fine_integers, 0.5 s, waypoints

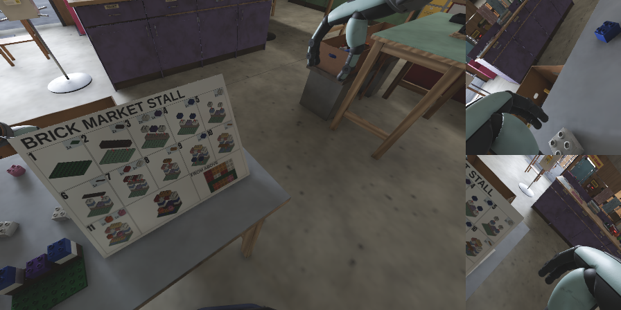R 520 -197 1123, 0 0 -100, 91 42 0, 52, tips 13 7 104, 18 71 105, 3 71 105. L 632 541 824, 0 0 -100, -99 -13 0, 51, tips 12 -8 104, 18 -70 105, 3 -71 105. Base. Camera 199 -6 1274, 64 -6 -76, -7 -100 2
51951,-19711,112260,16865,26504,-77,5177,1280,690,10401,1798,7126,10499,307,7130,10495,63193,54131,82428,-23624,20672,-24,5051,1240,-764,10433,1783,-7050,10490,348,-7098,10476,0,0,0

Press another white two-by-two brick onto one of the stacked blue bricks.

51966,-19696,112238,16873,26517,-57,5186,1269,762,10390,1796,7139,10499,304,7145,10497,63093,54061,79958,-23625,20682,-4,3206,1250,-1693,10436,1781,-6084,10492,353,-6186,10481,6,7,-2
